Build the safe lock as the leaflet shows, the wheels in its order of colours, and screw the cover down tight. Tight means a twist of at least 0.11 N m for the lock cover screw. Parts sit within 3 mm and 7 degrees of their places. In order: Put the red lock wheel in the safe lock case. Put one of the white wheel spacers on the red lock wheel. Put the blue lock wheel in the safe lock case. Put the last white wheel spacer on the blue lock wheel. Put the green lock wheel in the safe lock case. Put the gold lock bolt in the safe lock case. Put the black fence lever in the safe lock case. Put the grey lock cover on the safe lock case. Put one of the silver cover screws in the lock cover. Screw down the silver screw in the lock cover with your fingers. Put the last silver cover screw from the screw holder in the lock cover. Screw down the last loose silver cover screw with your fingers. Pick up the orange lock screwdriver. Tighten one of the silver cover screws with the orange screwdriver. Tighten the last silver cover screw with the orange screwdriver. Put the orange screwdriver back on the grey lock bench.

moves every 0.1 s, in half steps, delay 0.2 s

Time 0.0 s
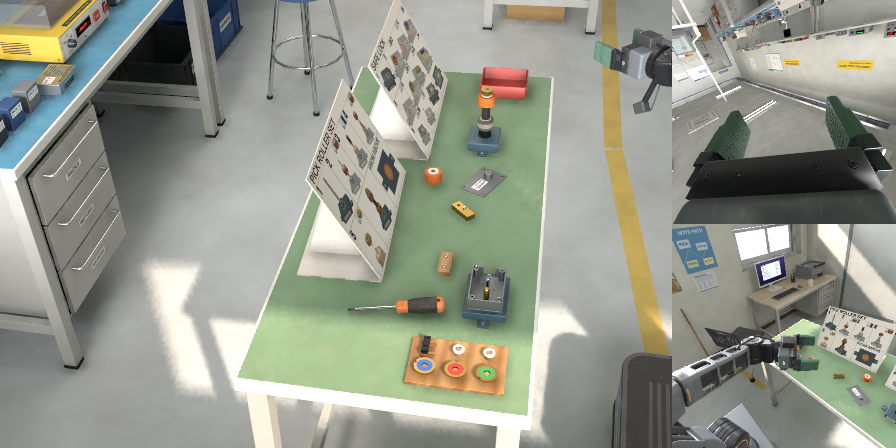C538 R633724671451507587413497451094e740701632

hold
B503500504
B511500515
B521501530
B532501544
B541502555
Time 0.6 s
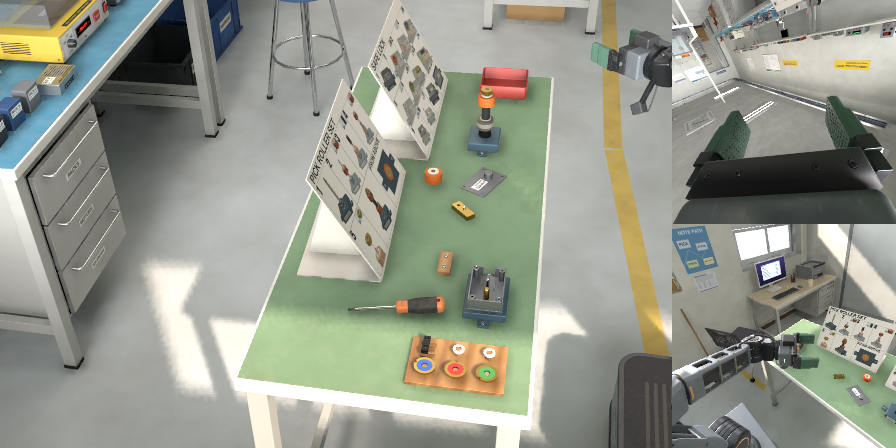C538 R629723669449507585414497449094e738701633

R496500499 B548503564
R497500497 B553504572
B554504573
B555504573
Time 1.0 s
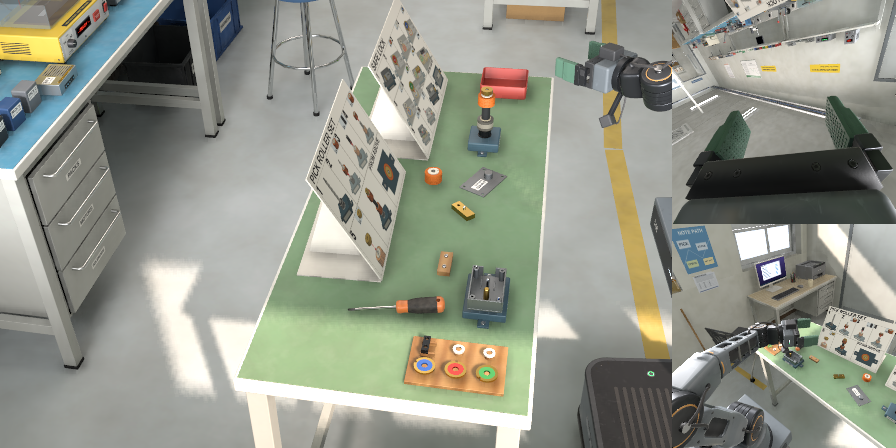C538 R605723655434507575425497434094e720701638

B554504571
B549503565
B543502556
B535502546
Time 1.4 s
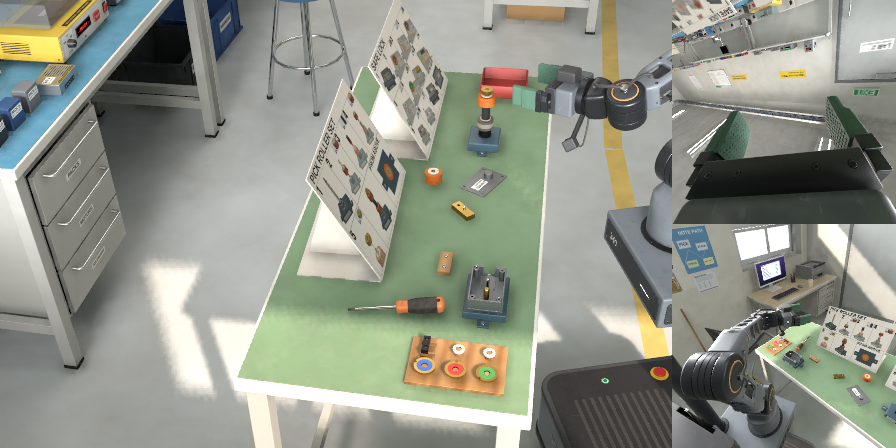C538 R578724632420507559440498420094e695701641

B525501533
B514501518
R503500503
R502500504
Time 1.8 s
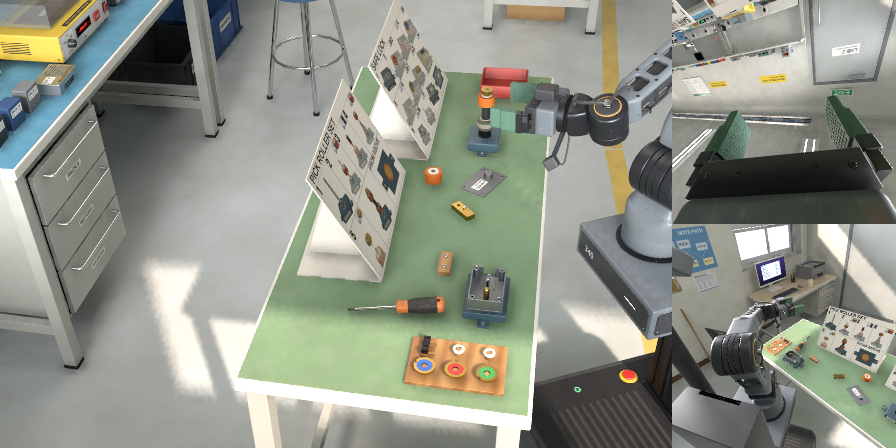C538 R566724617413507549451498413094e678701639

hold
hold
hold
hold
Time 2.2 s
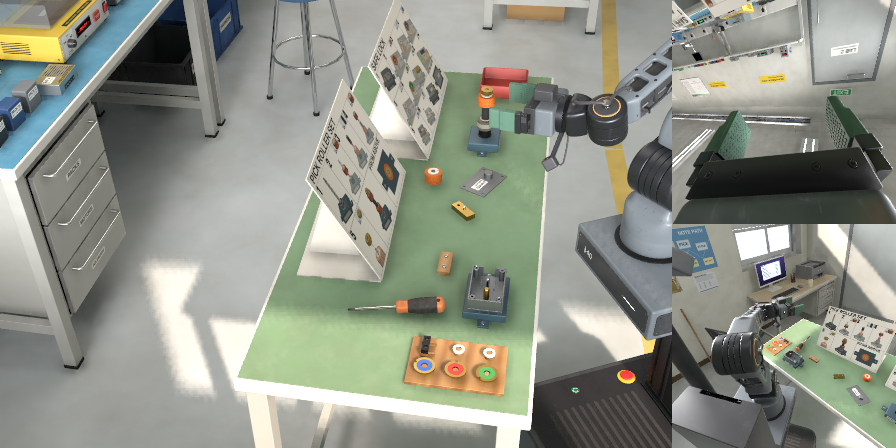C538 R565724617413507549451497413094e677701639

R491518492491504495500 B500500500
R482540481481508488500
R472564469472510480500
R467582462464512475500
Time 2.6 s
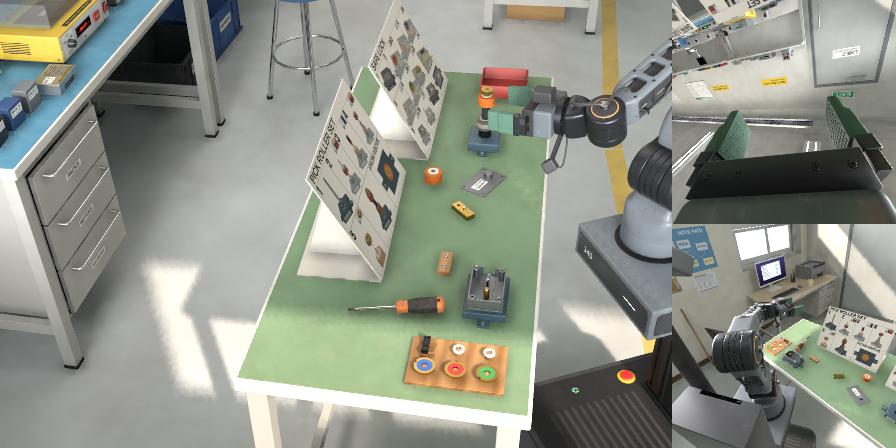C538 R565726616414511550449495414094e676701638

R466590457461516475500
R466592455461518475500
R467592453461518475500
R468590452461520475485
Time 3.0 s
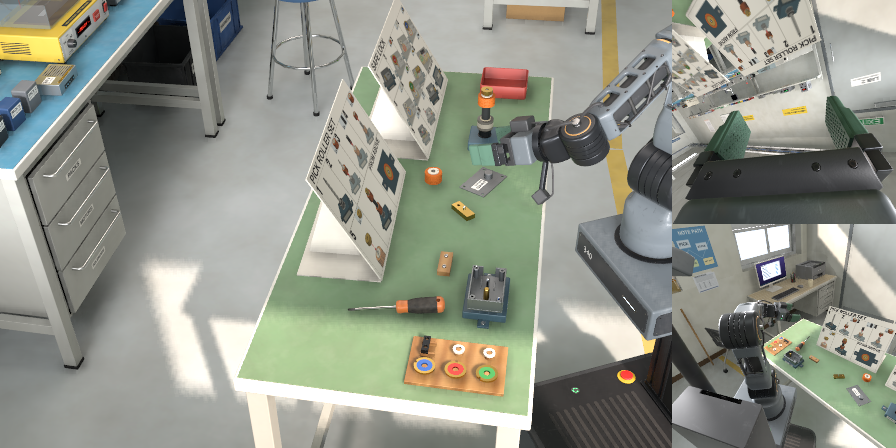C538 R557744607424539552439483423094e662696629

R470590447462520476500
R471590446464522477464
R472590444465524479500
R472588444465524479460
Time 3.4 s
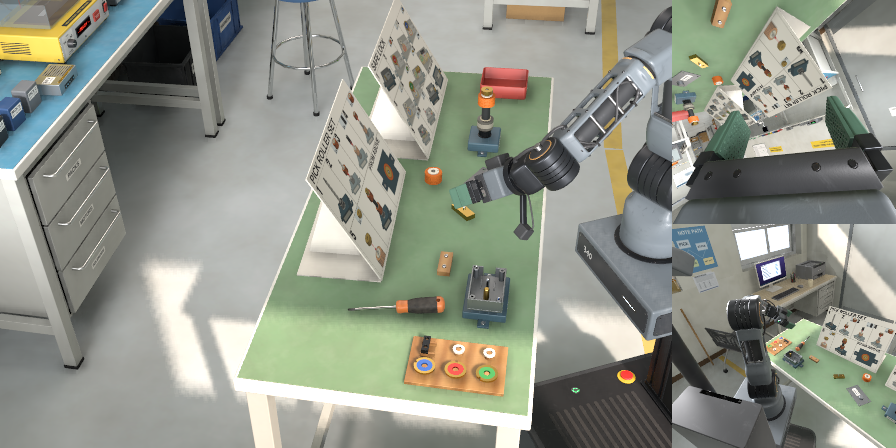C538 R550766595443568546422475442094e642697615

R475588442465526479463
R476586440467528480500
R479586440468528481500
R479586440468530481500
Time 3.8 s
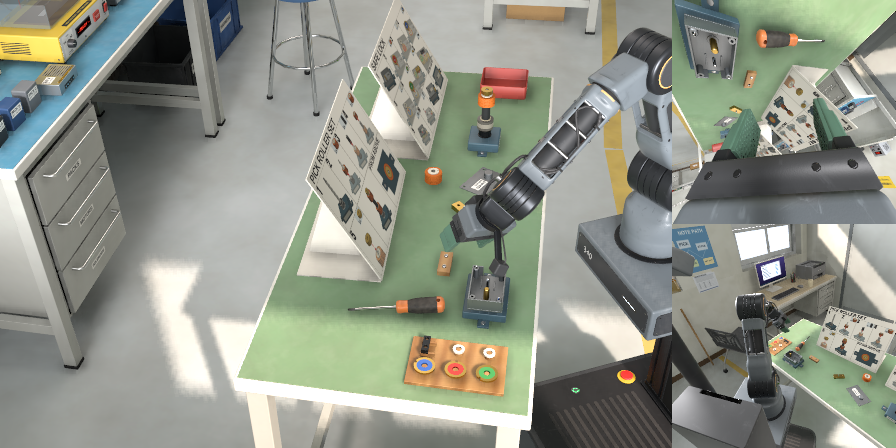C538 R545782584461584537411475462062e629701607

R481584438468530481500
R481584438468532481500
R483586438468534481500
R483584438471534481500
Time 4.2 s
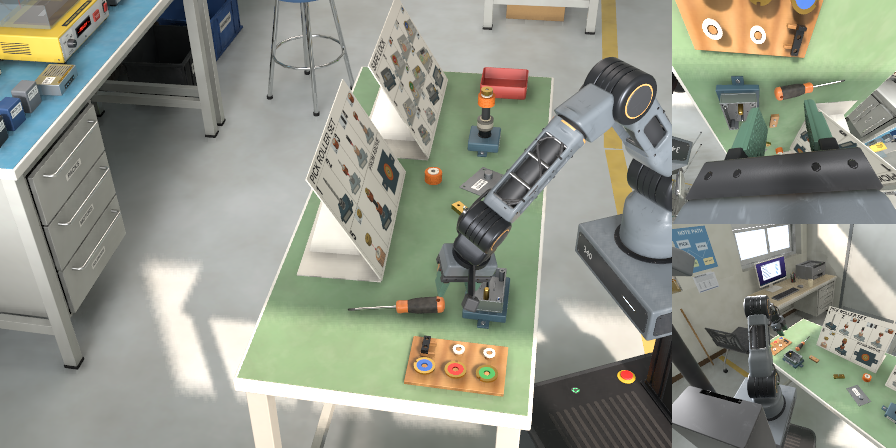C538 R539803569482596521402484492047e611712596

R485580440472532483500
R487574447475530485500
R490562466484520491500
R495544485493508496500
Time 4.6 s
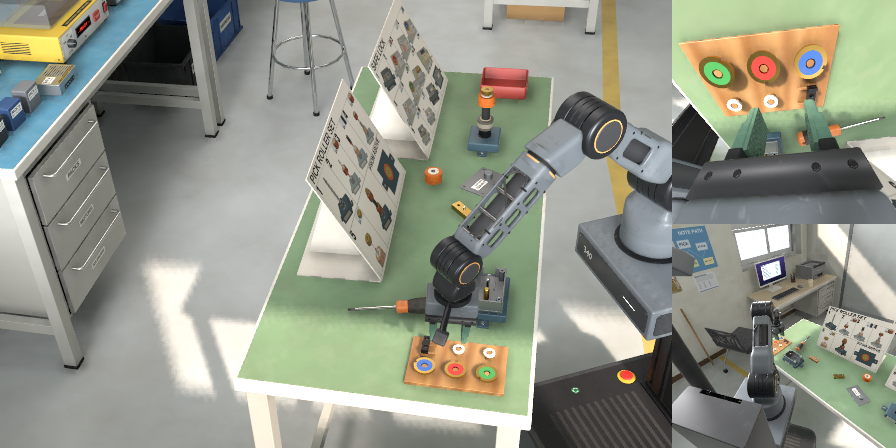C538 R536818558497600505401496516047e602722592

R500522497
R500506500
hold
hold
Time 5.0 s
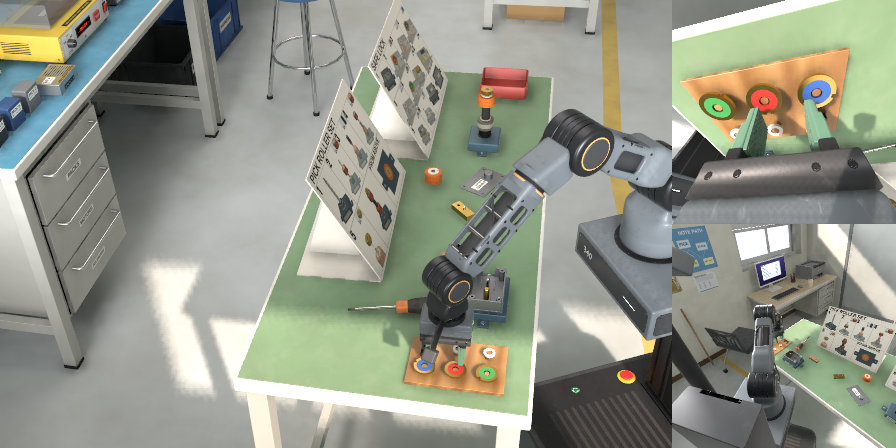C538 R535826555500600500402500522047e597730589

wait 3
R511498491
R520498481
R522504479
R515512484
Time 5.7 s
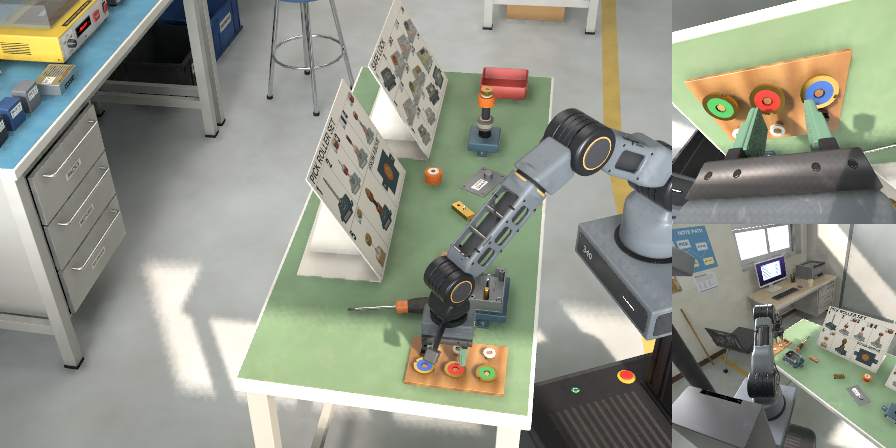C538 R537826553500600500402500522047e597729589

R508518491
R503518497
R500512500
hold
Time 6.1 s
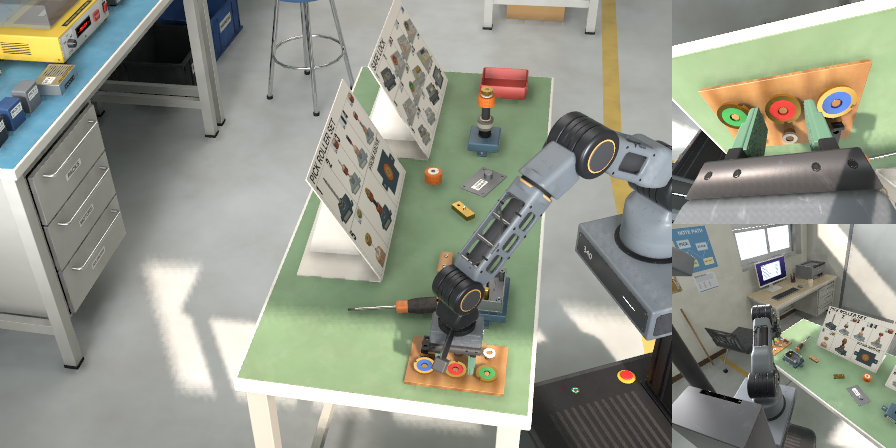C538 R540829550500600500402500522047e598730587

hold
R501500501499500501484
hold
hold
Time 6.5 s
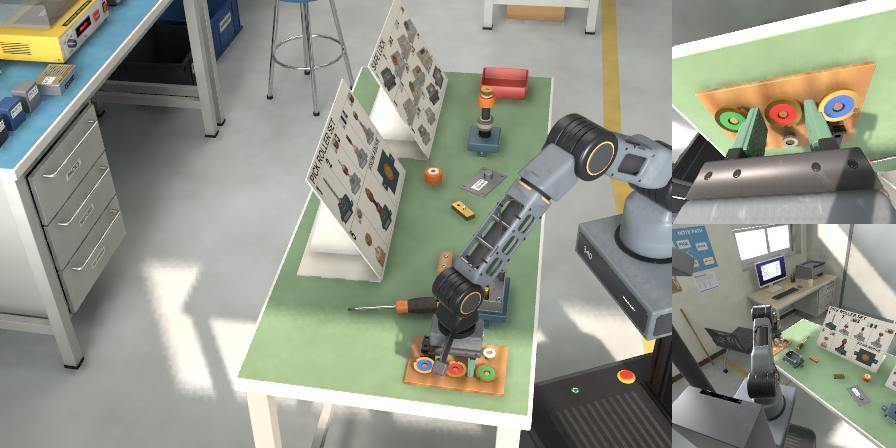C538 R540830550500600500402500522047e598730586

hold
hold
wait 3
R500484500
R499468501
